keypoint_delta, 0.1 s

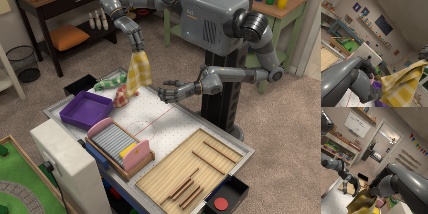R -114 661 1057, 25 94 -24, 53 -34 -77, 0, tips 15 40 125, 24 54 126, 6 54 125, -13 47 121. L -22 838 1004, -89 11 45, 46 2 89, 40, tips 17 -19 123, 26 -75 124, 6 -75 124, -15 -75 121. Base. Camera 1070, -3 69 72, 100 4 0

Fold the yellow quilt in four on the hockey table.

R500500500500500500500500500t505530488i499482493m500491496r500500500 L497504522488481490493483478t500500500i500500500r500500500 B500500500
